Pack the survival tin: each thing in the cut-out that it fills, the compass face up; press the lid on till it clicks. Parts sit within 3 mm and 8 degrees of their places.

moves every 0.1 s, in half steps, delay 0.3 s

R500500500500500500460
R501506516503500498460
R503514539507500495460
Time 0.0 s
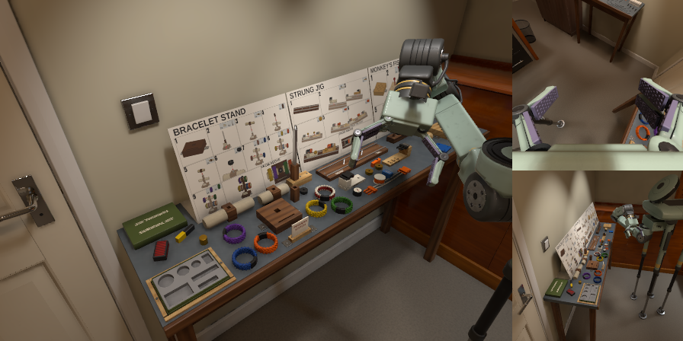C533 R554580364463562431408486537120e624585470

R505524564511500495460
R509532586516500491460
R510534600519500489460
R511538607519502489460
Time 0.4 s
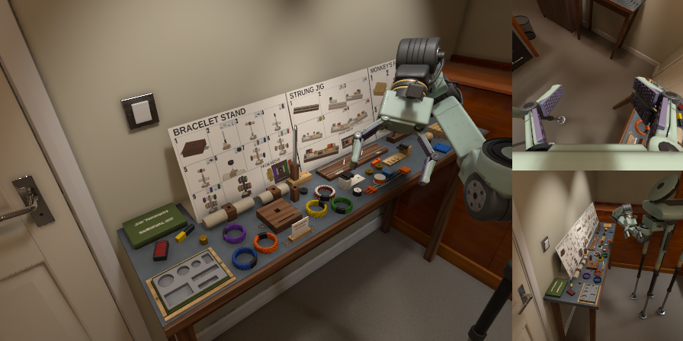C533 R554582370465565433408487536104e626587470

R512540606519502489466
R515540604521500488500e539514497
R517540605522500490500
R519540601522502490500
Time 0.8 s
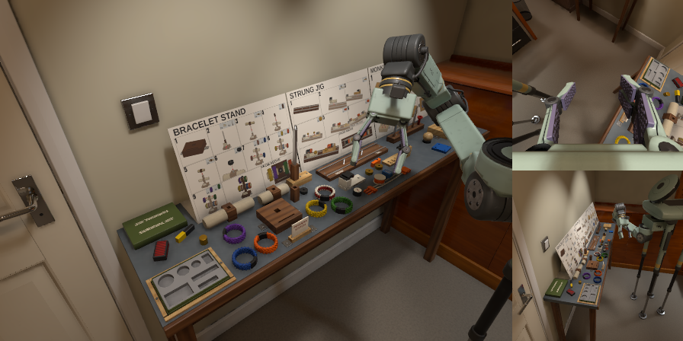C533 R557590391469575442407489535068e633595472

R523542601521502488500
R526542601521500488500e539508493
R529544599525502490500e564476480
R531542595532504493500e588444466
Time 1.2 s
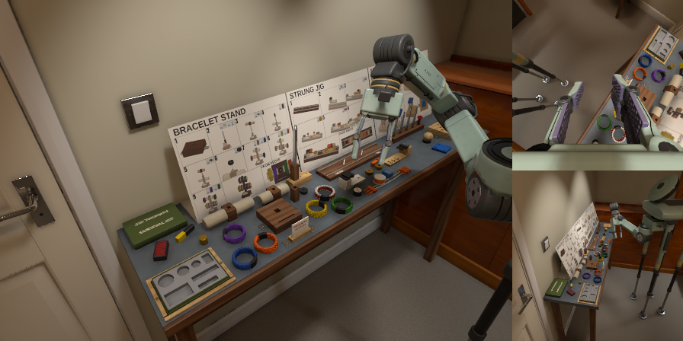C533 R561599413475585453406491534048e642600471

R535542593537504497500e593436455
R540546594538504496500e583458458
R545548593538504496500e576466455
R547546589537504497500e568482458
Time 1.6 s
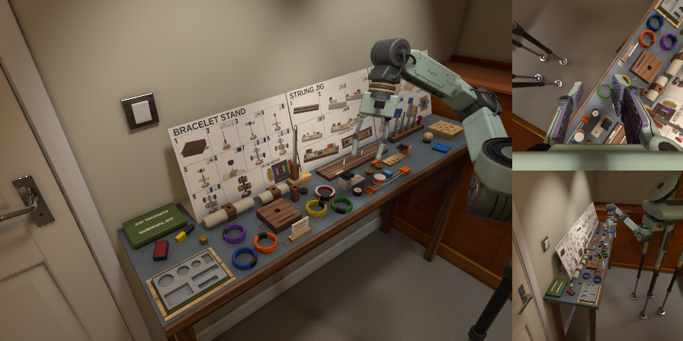C533 R568608434480593470406491534048e655597467

R555548586535504495500e560504464
R558548581532502493500e552520469
R563552578518502488500e548502464
R566554571502502482500e536486468
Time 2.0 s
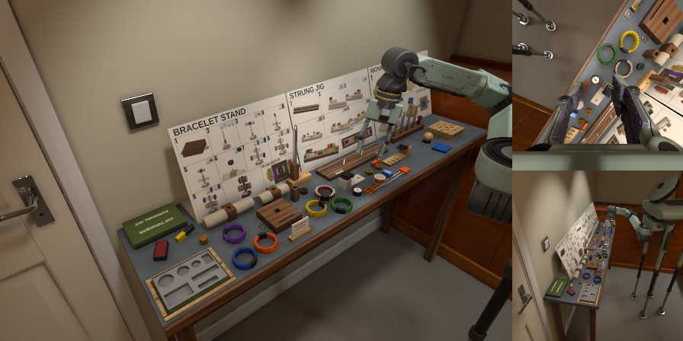C533 R578618454482598497407485534048e672590458

R561552560492502481500e519492482
R546550546491500484500e508484487
R530548530494500487500e505480489
R512540511e501494497
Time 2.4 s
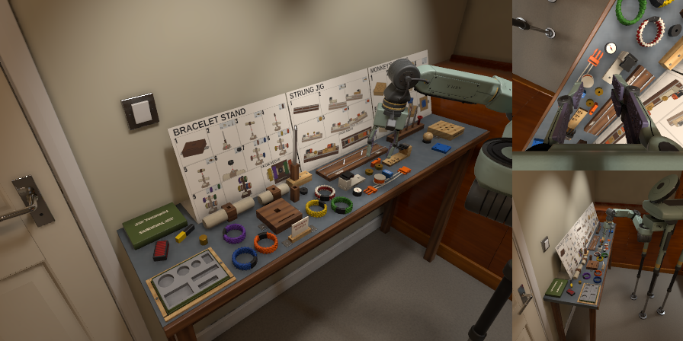C533 R592630470493600505406492533048e682591451

R501526502499500498500e501504502
R500512500
R500502500
hold
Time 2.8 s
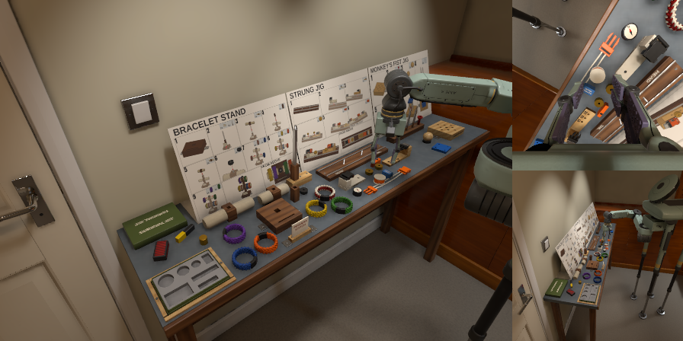C533 R597639475500600500406500534048e683589449

hold
R500512500
R501532502
R502550503
R501562502
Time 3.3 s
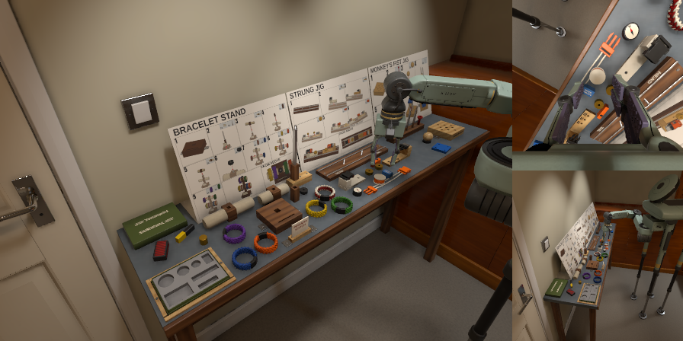C533 R597640475500600500406500533048e683590449

R501558502
R501542502
R500524500
hold
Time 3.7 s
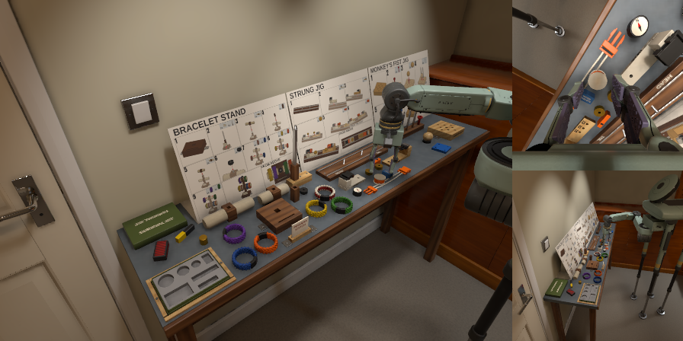C533 R597650475500600500406500534048e684594450

R500502500
R500500500500502500482
hold
hold
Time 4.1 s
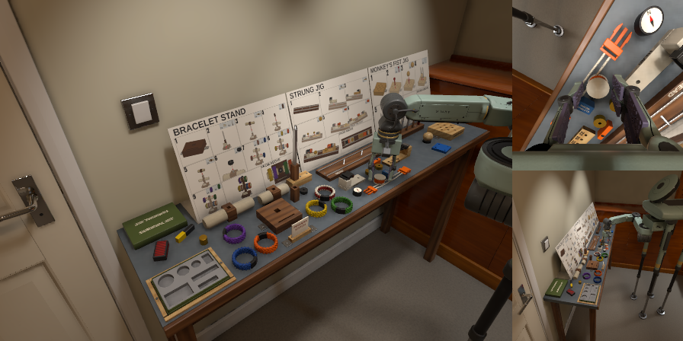C533 R597656475500600500406500534048e684597450

hold
hold
hold
R500500500500498500491
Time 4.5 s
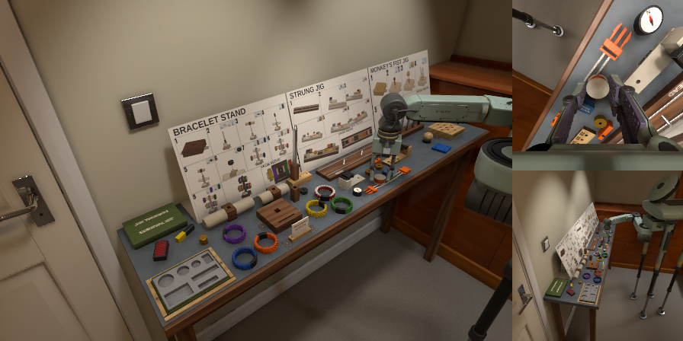C533 R597656475500600500406500534037e684597450

hold
hold
hold
hold
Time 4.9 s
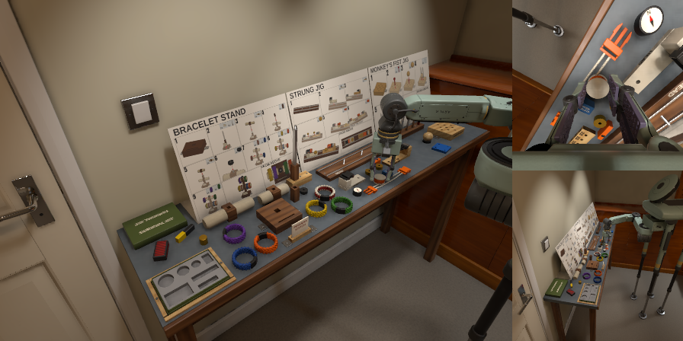C533 R597656475500600500406500534036e684597450

R500474500
R498446501503502501500
R494422499513504505500
R482414495523508509500
R453428481528510512500
R422450471529510517500
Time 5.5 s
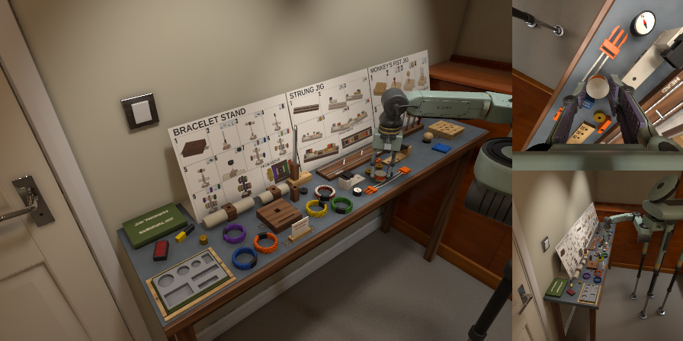C533 R597651475500600501406500534036e684595450

R403472465525510522500
R400488460520510525500
R399498456511508524500
R398500451503506522500
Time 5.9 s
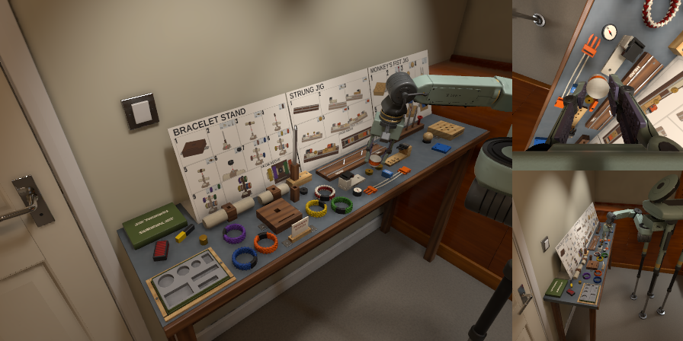C533 R587635472492597521409484539036e682585449

R396502448499506523500
R402500446499506523500
R404500442497506524500
R404500438497506527500
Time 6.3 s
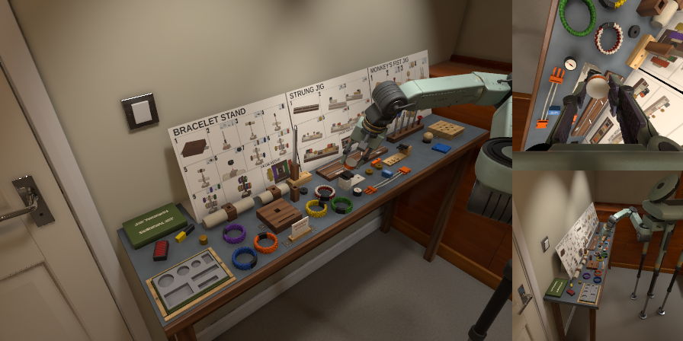C533 R565634463478592531416466542036e668581457

R406500438495506528500
R407500433492506527500
R412500432487504516500
R414500428479504505500
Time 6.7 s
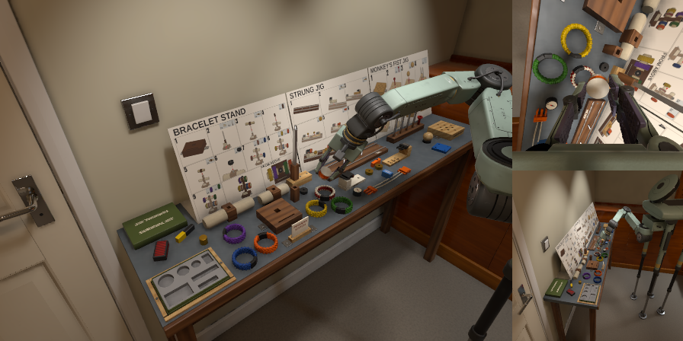C533 R544634450464588531426453547036e651579464

R420500426474506491500e376518510
R426502427475506481500e367532504
R429502425476506475500e364518487
R431502421476508473500
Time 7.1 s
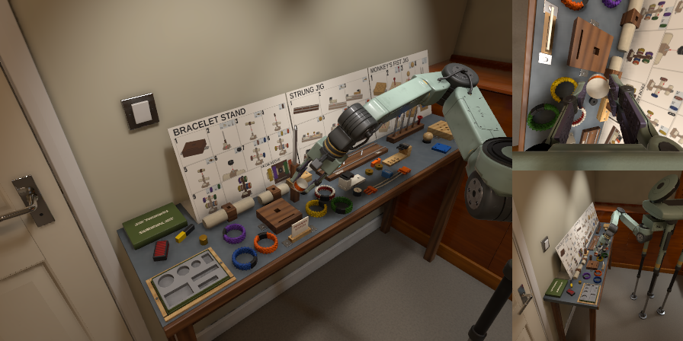C533 R524633435455586524434449555036e629578468

R433500420481510472500
R436502421485510471500
R442502426490508471500
R450502438493506476500
